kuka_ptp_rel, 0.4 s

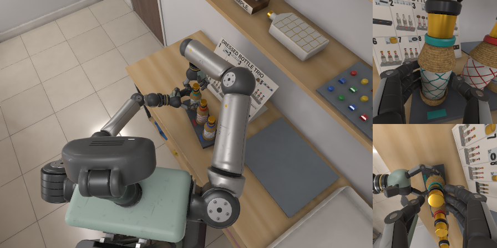R joints 116 7 -131 70 -62 36 -142, 648 -104 234, 1 0 -100, 41 -91 1, 41, tips 0 -30 145, 23 28 146, 0 28 147, -23 29 146. L joints 36 12 -36 65 -48 6 110, 648 -99 104, 30 -92 -26, -95 -31 0, 52, tips 0 36 144, 23 -33 146, 0 -34 147, -23 -33 146. Torso joints 751. Base. Camera -3 -172 1155, 42 8 -90, 14 -99 -3

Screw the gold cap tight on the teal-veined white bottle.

R: PTP_REL {A1 -0.05, A2 -0.42, A3 -0.27, A4 -0.87, A5 -0.05, A6 0.53, A7 -0.38}
R: GRIP(37.3)
R: SET_thumb({thumb_x 0.0, thumb_y 3.1, thumb_z -1.0})
R: SET_middle({middle_x 0.0, middle_y -2.6, middle_z 0.3})
R: SET_ring({ring_x 0.0, ring_y -1.2, ring_z 0.1})
L: GRIP(37.0)
